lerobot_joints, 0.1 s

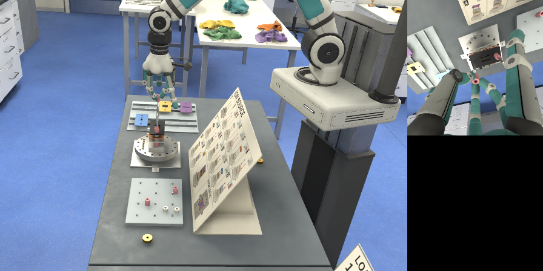R joints 19 27 105 0 47 -19, 553 -173 219, 0 0 -100, 100 0 0, 10, tips 0 -12 146, 95 -31 143, 9 11 146, -7 11 147, -89 -29 145. Torso joints 803. Base. Camera 911 1027 793, -35 -79 -50, -93 37 8
{"j1.pos": 19.4, "j2.pos": 27.1, "j3.pos": 105.4, "j4.pos": 0.0, "j5.pos": 47.2, "j6.pos": -19.4, "grip.pos": 6, "thumb_x.pos": 0.0, "thumb_y.pos": -11.5, "thumb_z.pos": 146.0, "index_x.pos": 95.1, "index_y.pos": -30.8, "index_z.pos": 143.1, "middle_x.pos": 8.6, "middle_y.pos": 11.2, "middle_z.pos": 146.3, "ring_x.pos": -7.1, "ring_y.pos": 11.1, "ring_z.pos": 146.5, "little_x.pos": -89.1, "little_y.pos": -29.4, "little_z.pos": 145.4, "t1.pos": 802.7, "forward.pos": 0.0, "left.pos": 0.0, "turn_left.pos": 0.0}

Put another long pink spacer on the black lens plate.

{"j1.pos": 19.5, "j2.pos": 27.1, "j3.pos": 105.6, "j4.pos": 0.0, "j5.pos": 47.0, "j6.pos": -19.4, "grip.pos": 0, "thumb_x.pos": 0.0, "thumb_y.pos": -0.5, "thumb_z.pos": 139.0, "index_x.pos": 99.5, "index_y.pos": -32.1, "index_z.pos": 140.0, "middle_x.pos": 0.7, "middle_y.pos": 3.2, "middle_z.pos": 140.3, "ring_x.pos": -0.1, "ring_y.pos": 2.1, "ring_z.pos": 139.5, "little_x.pos": -90.0, "little_y.pos": -29.3, "little_z.pos": 144.4, "t1.pos": 802.7, "forward.pos": 0.0, "left.pos": 0.0, "turn_left.pos": 0.0}
